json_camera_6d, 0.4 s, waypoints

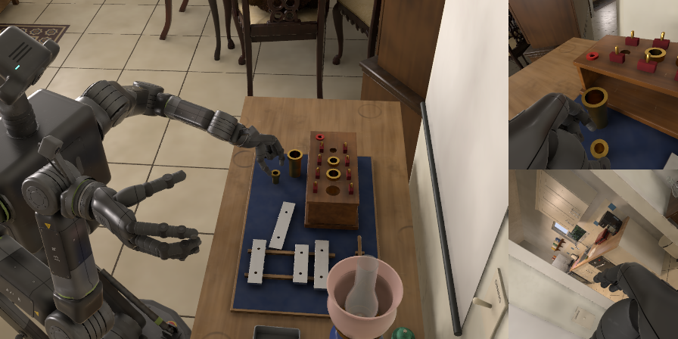R -103 53 833, 97 -20 12, 23 71 -66, 96, tips 15 -12 123, 21 106 124, 4 106 125, -13 107 122, -28 104 102. L 62 -9 1696, 36 85 38, -68 52 -52, 24, tips 15 -19 124, 15 -74 126, 6 -43 74, -10 -40 66, -21 -39 60. Base. Camera 1233, -5 -73 -68
{"right": {"position": [-0.103, 0.053, 0.833], "rotation": [-0.044, -0.674, -0.737, 0.229, 0.711, -0.665], "gripper": 0.096, "thumb": [0.015, -0.012, 0.123], "index": [0.021, 0.106, 0.124], "middle": [0.004, 0.106, 0.125], "ring": [-0.013, 0.107, 0.122], "little": [-0.028, 0.104, 0.102]}, "left": {"position": [0.062, -0.009, 1.696], "rotation": [0.638, 0.075, -0.767, -0.681, 0.521, -0.515], "gripper": 0.024, "thumb": [0.015, -0.019, 0.124], "index": [0.015, -0.074, 0.126], "middle": [0.006, -0.043, 0.074], "ring": [-0.010, -0.040, 0.066], "little": [-0.021, -0.039, 0.060]}, "base": [0.000, 0.000, 0.000]}

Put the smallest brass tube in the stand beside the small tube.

{"right": {"position": [-0.103, 0.053, 0.833], "rotation": [-0.043, -0.675, -0.737, 0.229, 0.711, -0.665], "gripper": 0.096, "thumb": [0.015, -0.012, 0.123], "index": [0.021, 0.106, 0.124], "middle": [0.004, 0.106, 0.125], "ring": [-0.013, 0.107, 0.122], "little": [-0.028, 0.104, 0.102]}, "left": {"position": [0.062, 0.007, 1.711], "rotation": [0.635, 0.074, -0.769, -0.680, 0.526, -0.510], "gripper": 0.024, "thumb": [0.015, -0.019, 0.124], "index": [0.015, -0.074, 0.126], "middle": [0.006, -0.043, 0.074], "ring": [-0.010, -0.040, 0.067], "little": [-0.021, -0.038, 0.059]}, "base": [0.000, 0.000, 0.000]}
